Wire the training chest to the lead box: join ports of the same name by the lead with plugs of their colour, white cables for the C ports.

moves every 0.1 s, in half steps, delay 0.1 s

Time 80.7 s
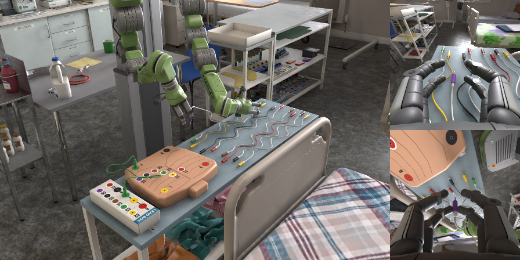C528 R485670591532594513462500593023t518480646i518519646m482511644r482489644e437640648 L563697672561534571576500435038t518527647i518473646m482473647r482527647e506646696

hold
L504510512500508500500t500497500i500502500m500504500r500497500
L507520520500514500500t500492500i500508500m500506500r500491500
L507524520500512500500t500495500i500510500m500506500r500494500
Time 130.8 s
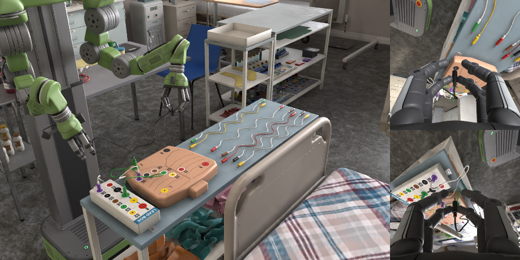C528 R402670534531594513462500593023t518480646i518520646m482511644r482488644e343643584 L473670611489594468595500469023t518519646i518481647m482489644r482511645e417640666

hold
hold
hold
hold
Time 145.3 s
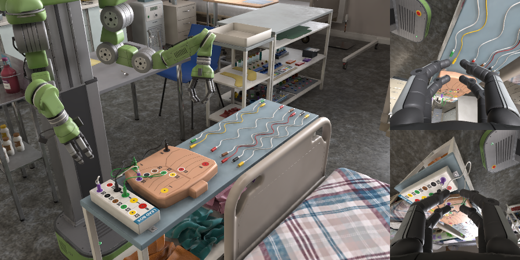C528 R405670527532594512463500593017t518484646i518517647m482517647r482483647e358639587 L503670632489594468595500469017t518516647i518484646m482483647r482517647e442638676

B524556500
B526559500
B527561501
B528563501
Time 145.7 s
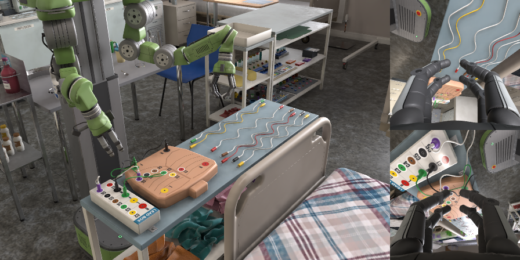C528 R432670539532594512463500593017t518484646i518517647m482517647r482483647e389639600 L531669644489594468595500469017t518516647i518484646m482483647r482517647e473638689

B528564500
B528564500
B527563501
B526560501
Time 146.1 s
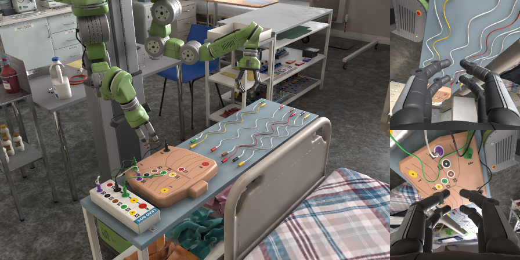C528 R458670550532594512462500593017t518484646i518517647m482517647r482483647e411639609 L556670655489594468595500469017t518516647i518484646m482483647r482517647e494638699

B525557500
B524554500
B522550500
B520544500
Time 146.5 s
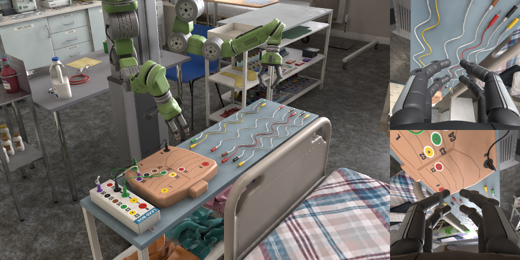C528 R484670562532594512462501593017t518484646i518517647m482517647r482483647e437639620 L582670667489594468595501469017t518516647i518484646m482483647r482517647e520638710

B517538500
B514532501
B511525501
B508518500
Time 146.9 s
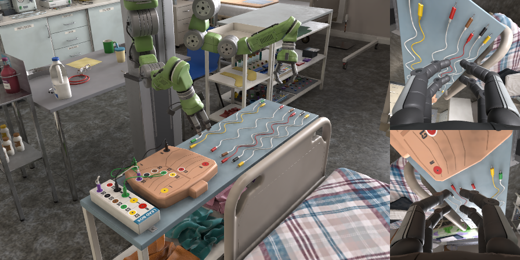C528 R502670569531594512462500593017t518484646i518517647m482517647r482483647e454639628 L600670674489594468595501469017t518516647i518484646m482483647r482517647e537638718

B504510500
hold
hold
hold
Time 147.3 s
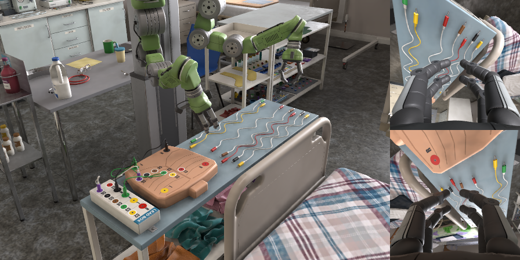C528 R507670572531594512462501593017t518484646i518517647m482517647r482483647e459639630 L604670677489594468595501469017t518516647i518484646m482483647r482517647e542638720

hold
hold
hold
hold
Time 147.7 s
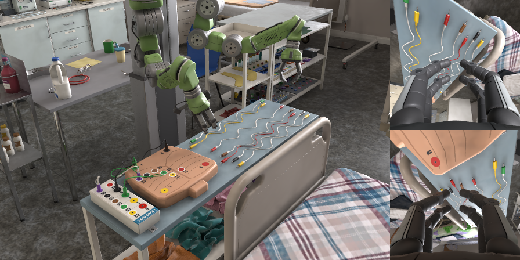C528 R506670571532594513462500593017t518484646i518517647m482517647r482483647e459639630 L604670676489594468595500469017t518516647i518484646m482483647r482517647e542638720

hold
hold
hold
R498506501e502508499 L498506501e502508499
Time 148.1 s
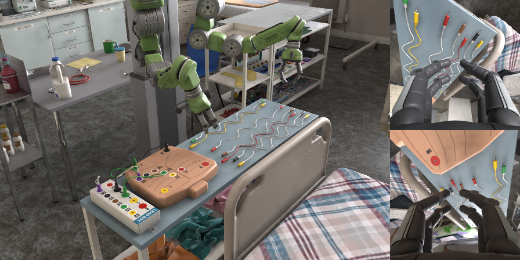C528 R506670571532594512462500593017t518484646i518517647m482517647r482483647e459639630 L604670677489594468595500469017t518516647i518484646m482483647r482517647e542638720

R500520503e502522499 L498520501e502522499
R500534503e502534499 L498534501e502534499
R500538500e502538499 L500538500e502538499
R498532501e500534497 L498532501e502534499
